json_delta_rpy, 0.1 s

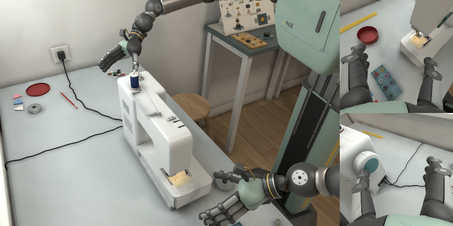R 654 -319 999, 62 60 -51, 70 -71 1, 126, tips 0 -73 146, 23 74 147, 0 74 147, -23 73 146. L 517 262 910, 65 -46 -61, -58 -82 0, 126, tips 0 75 145, 23 -74 147, 0 -74 147, -23 -74 147. Base. Camera 777 636 1553, -26 -73 -63, -95 33 1

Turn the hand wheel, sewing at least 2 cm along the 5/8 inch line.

{"right": {"position": {"x": 13.0, "y": 2.5, "z": -9.2}}, "left": {"position": {"x": 0.4, "y": -0.4, "z": -0.1}}, "base": {"forward": -0.4, "left": -0.1, "turn_left": 0.0}}
